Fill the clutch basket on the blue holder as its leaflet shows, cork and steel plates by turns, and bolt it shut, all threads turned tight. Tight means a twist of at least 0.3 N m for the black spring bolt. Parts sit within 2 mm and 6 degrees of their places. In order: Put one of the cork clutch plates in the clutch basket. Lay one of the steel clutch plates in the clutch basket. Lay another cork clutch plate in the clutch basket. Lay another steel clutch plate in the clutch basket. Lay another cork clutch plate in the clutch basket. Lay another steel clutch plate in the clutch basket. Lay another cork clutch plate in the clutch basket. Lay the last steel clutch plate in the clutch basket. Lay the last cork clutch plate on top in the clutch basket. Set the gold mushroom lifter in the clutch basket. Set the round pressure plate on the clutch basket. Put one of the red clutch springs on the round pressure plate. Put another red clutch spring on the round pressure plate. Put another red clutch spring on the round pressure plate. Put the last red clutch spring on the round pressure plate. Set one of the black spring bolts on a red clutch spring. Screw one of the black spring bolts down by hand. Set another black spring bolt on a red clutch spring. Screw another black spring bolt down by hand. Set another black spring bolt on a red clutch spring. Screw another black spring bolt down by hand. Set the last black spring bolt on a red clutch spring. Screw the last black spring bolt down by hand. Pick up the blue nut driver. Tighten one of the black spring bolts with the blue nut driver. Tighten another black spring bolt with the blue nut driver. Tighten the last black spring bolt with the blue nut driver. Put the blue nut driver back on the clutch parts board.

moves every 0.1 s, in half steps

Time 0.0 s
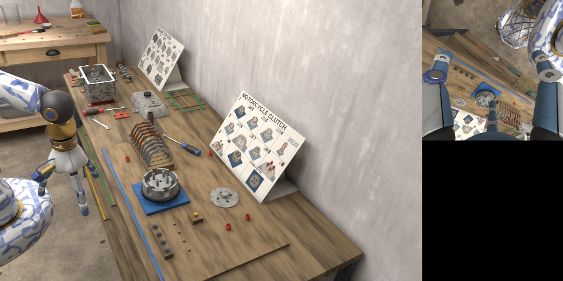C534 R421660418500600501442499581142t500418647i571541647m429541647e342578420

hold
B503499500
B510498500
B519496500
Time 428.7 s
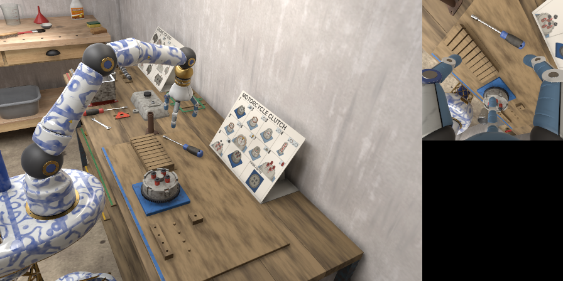C534 R477674549489599509576514437120t500432646i559534646m441534647e425597489

hold
hold
hold
hold
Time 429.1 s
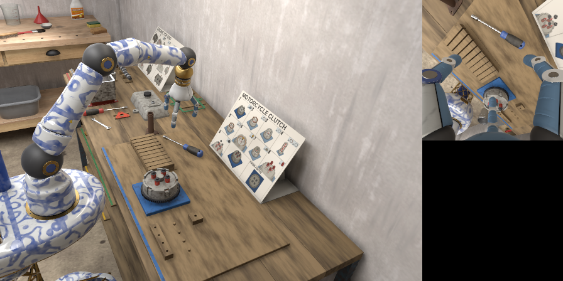C534 R477674549489599509576514437120t500432646i559534646m441534647e425597489

done
